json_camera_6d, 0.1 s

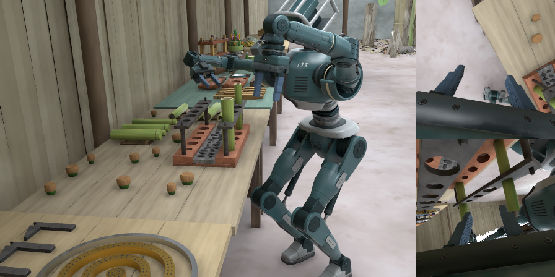R 21 -253 2017, 51 67 -54, 82 -21 53, 50. L 177 -132 1319, -11 97 22, -57 -24 79, 77. Base. Camera 1350, -5 -95 -30
{"right": {"position": [0.021, -0.253, 2.017], "rotation": [-0.242, 0.717, 0.653, 0.822, -0.206, 0.530], "gripper": 0.050}, "left": {"position": [0.177, -0.132, 1.319], "rotation": [-0.818, 0.037, -0.575, -0.566, -0.239, 0.789], "gripper": 0.077}, "base": [0.000, 0.000, 0.000]}

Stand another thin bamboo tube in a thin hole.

{"right": {"position": [-0.006, -0.254, 2.026], "rotation": [-0.204, 0.653, 0.729, 0.901, -0.166, 0.401], "gripper": 0.050}, "left": {"position": [0.177, -0.132, 1.319], "rotation": [-0.818, 0.037, -0.575, -0.565, -0.238, 0.790], "gripper": 0.077}, "base": [0.000, 0.000, 0.000]}
